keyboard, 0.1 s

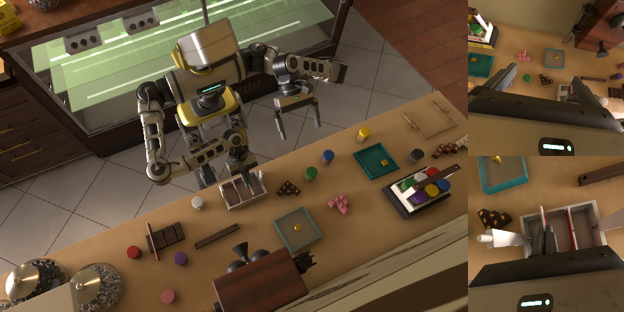R -15 1101 444, 25 79 -56, -92 0 -40, 2. L 161 818 514, 25 70 -67, -94 0 -34, 110. Base. Camera 1165, -6 89 46, 100 7 0

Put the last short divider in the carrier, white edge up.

R> a1 f4 k1 l1 x2
